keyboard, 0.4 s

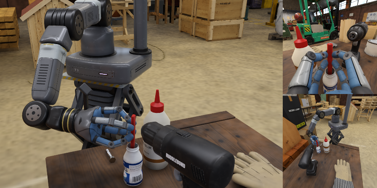R -27 321 556, 97 3 -24, -19 71 -68, 17, tips 0 -15 123, 15 0 123, 0 15 122, -15 0 122. Camera 466, 0 39 92, 100 0 0

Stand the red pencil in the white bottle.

> f1 x14 index 1 1 0 middle 0 1 1 ring -1 1 1
